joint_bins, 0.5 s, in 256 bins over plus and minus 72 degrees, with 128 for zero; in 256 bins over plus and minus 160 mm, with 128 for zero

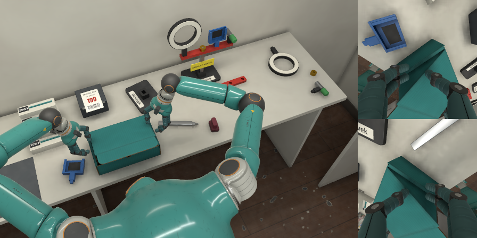R joints 75 59 -55 102 93 -79 -162, 483 -134 110, 1 33 -94, -79 -58 -21, 33, tips 0 -26 146, 12 25 147, -12 24 146. L joints 106 66 -98 101 -66 55 8, 491 142 116, 2 -33 -94, 77 -60 23, 32, tips 0 24 146, 12 -25 147, -12 -24 147. Torso joints 464. Base. Camera -327 101 1307, 54 -23 -81, -39 -92 0

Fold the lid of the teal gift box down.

128 128 128 128 128 128 128 62 128 129 128 128 128 128 128 128 128 124 130 139 124 131 129 92 171 128 149 128 128 109 128 128 108 128 128 128 128 128
